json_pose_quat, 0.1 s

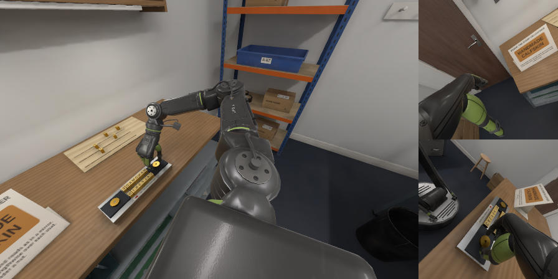R 399 -358 53, 0 -1 -100, 7 100 -1, 18, tips 15 24 124, 16 70 125, 6 43 74, -10 40 66, -22 39 59. L 349 351 344, 0 0 -100, -100 0 0, 96, tips 15 12 123, 21 -106 124, 4 -106 125, -13 -107 122, -28 -104 102. Base. Head -70 42. Camera 49 -79 538, 25 -69 -67, -94 -34 0
{"right": {"position": [0.399, -0.358, 0.053], "rotation": [0.001, 0.035, 0.999, -0.007], "gripper": 0.018, "thumb": [0.015, 0.024, 0.124], "index": [0.016, 0.070, 0.125], "middle": [0.006, 0.043, 0.074], "ring": [-0.010, 0.040, 0.066], "little": [-0.022, 0.039, 0.059]}, "left": {"position": [0.349, 0.351, 0.344], "rotation": [0.001, 0.707, -0.707, 0.000], "gripper": 0.096, "thumb": [0.015, 0.012, 0.123], "index": [0.021, -0.106, 0.124], "middle": [0.004, -0.106, 0.125], "ring": [-0.013, -0.107, 0.122], "little": [-0.028, -0.104, 0.102]}, "base": [0.000, 0.000, 0.000], "head": [-1.222, 0.738]}

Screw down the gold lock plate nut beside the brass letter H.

{"right": {"position": [0.400, -0.357, 0.051], "rotation": [0.002, -0.191, 0.982, -0.007], "gripper": 0.022, "thumb": [0.015, 0.021, 0.124], "index": [0.015, 0.073, 0.125], "middle": [0.006, 0.043, 0.075], "ring": [-0.010, 0.040, 0.067], "little": [-0.021, 0.040, 0.059]}, "left": {"position": [0.350, 0.351, 0.344], "rotation": [0.002, 0.707, -0.707, 0.000]}}
